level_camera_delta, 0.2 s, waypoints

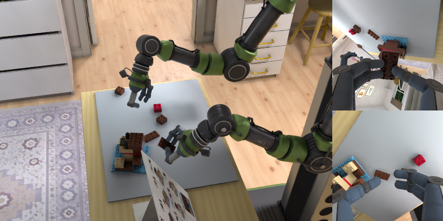R -97 1071 1178, 0 100 0, 49 0 87, 24, tips 0 -21 130, 12 19 131, -12 20 131. L 6 1035 936, -57 65 51, -39 34 -86, 14, tips 0 16 129, 12 -15 131, -12 -15 131. Base. Camera 1200, 0 68 73, 100 0 0

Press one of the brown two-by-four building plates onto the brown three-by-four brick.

R504502516500510500500t500500500i500500500m500500500 L470470510588433490486t500490494i500507497m500509495 B500499500
